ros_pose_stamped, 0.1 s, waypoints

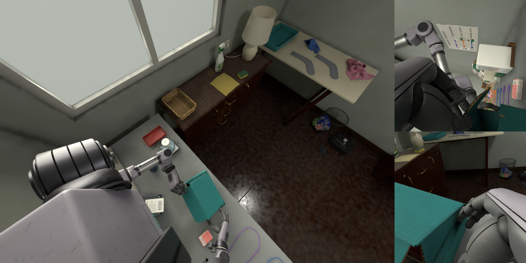R 189 -132 92, 2 67 -74, 100 -6 -3, 77, tips 15 1 125, 25 94 125, 5 93 125, -11 40 66, -27 38 60. L 138 87 172, 32 -81 -50, 66 56 -50, 3, tips 15 -34 124, 21 -54 125, 5 -51 124, -12 -43 55, -28 -41 51. Base. Camera 198 45 1011, 26 31 -91, 77 -64 0
right_pose: {position: {x: 0.1892, y: -0.1321, z: 0.0916}, orientation: {x: -0.684, y: -0.635, z: -0.252, w: 0.254}}
right_gripper: {position: 0.0770}
right_thumb: {thumb_x: 0.0154, thumb_y: 0.0014, thumb_z: 0.1245}
right_index: {index_x: 0.0249, index_y: 0.0943, index_z: 0.1249}
right_middle: {middle_x: 0.0050, middle_y: 0.0925, middle_z: 0.1253}
right_ring: {ring_x: -0.0113, ring_y: 0.0401, ring_z: 0.0657}
right_little: {little_x: -0.0270, little_y: 0.0376, little_z: 0.0596}
left_pose: {position: {x: 0.1380, y: 0.0870, z: 0.1721}, orientation: {x: 0.249, y: 0.829, z: -0.395, w: 0.309}}
left_gripper: {position: 0.0030}
left_thumb: {thumb_x: 0.0153, thumb_y: -0.0343, thumb_z: 0.1238}
left_index: {index_x: 0.0210, index_y: -0.0540, index_z: 0.1254}
left_middle: {middle_x: 0.0050, middle_y: -0.0506, middle_z: 0.1242}
left_ring: {ring_x: -0.0118, ring_y: -0.0429, ring_z: 0.0554}
left_little: {little_x: -0.0278, little_y: -0.0406, little_z: 0.0508}
base: {forward: 0.0000, left: 0.0000, turn_left: 0.000}

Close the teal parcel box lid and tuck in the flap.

right_pose: {position: {x: 0.1832, y: -0.1277, z: 0.0856}, orientation: {x: -0.684, y: -0.636, z: -0.236, w: 0.267}}
right_gripper: {position: 0.0612}
right_thumb: {thumb_x: 0.0153, thumb_y: 0.0015, thumb_z: 0.1245}
right_index: {index_x: 0.0228, index_y: 0.0763, index_z: 0.1259}
right_middle: {middle_x: 0.0050, middle_y: 0.0927, middle_z: 0.1253}
right_ring: {ring_x: -0.0115, ring_y: 0.0401, ring_z: 0.0657}
right_little: {little_x: -0.0273, little_y: 0.0375, little_z: 0.0594}
left_pose: {position: {x: 0.1263, y: 0.0854, z: 0.1703}, orientation: {x: 0.214, y: 0.852, z: -0.410, w: 0.245}}
left_gripper: {position: 0.0000}
left_thumb: {thumb_x: 0.0153, thumb_y: -0.0552, thumb_z: 0.1159}
left_index: {index_x: 0.0201, index_y: -0.0424, index_z: 0.1208}
left_middle: {middle_x: 0.0050, middle_y: -0.0477, middle_z: 0.1237}
left_ring: {ring_x: -0.0116, ring_y: -0.0425, ring_z: 0.0558}
left_little: {little_x: -0.0274, little_y: -0.0397, little_z: 0.0507}
base: {forward: -0.0001, left: 0.0002, turn_left: 0.000}
